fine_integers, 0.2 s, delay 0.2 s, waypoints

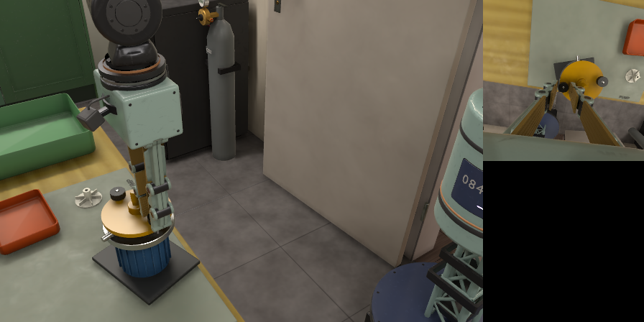R 856 -170 178, 0 0 -100, 2 -100 0, 33. Camera 1039 391 671, -44 -70 -57, -84 54 0
85644,-17031,17796,31414,320,-52,3285

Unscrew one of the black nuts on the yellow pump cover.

85672,-17034,17818,31412,322,-34,1488
